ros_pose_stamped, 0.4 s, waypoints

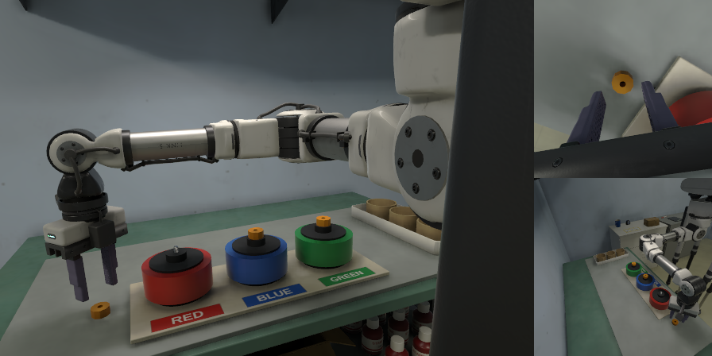R 673 293 863, 1 0 -100, 60 -80 0, 44. Base. Camera 87 255 1140, 88 -42 -21, -44 -90 -4
pose: {position: {x: 0.6726, y: 0.2933, z: 0.8628}, orientation: {x: 0.948, y: 0.317, z: 0.003, w: 0.001}}
gripper: {position: 0.0438}
base: {forward: 0.0000, left: 0.0000, turn_left: 0.000}

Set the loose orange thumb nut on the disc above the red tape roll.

pose: {position: {x: 0.6719, y: 0.2931, z: 0.8246}, orientation: {x: 0.945, y: 0.326, z: 0.004, w: 0.000}}
